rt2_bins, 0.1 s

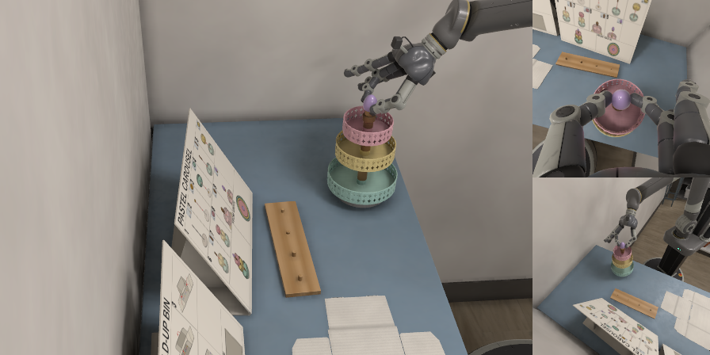R 620 -77 281, 60 39 -70, 60 -80 7, 27, tips 0 -26 175, 30 103 173, 0 24 177, -30 98 175. Base. Camera 337 1482 1245, 26 -75 -61, -94 -34 1

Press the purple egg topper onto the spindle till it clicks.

0 128 128 128 128 128 128 234 128 118 133 128 126 130 128 142 138 128 128 128 128 128 128
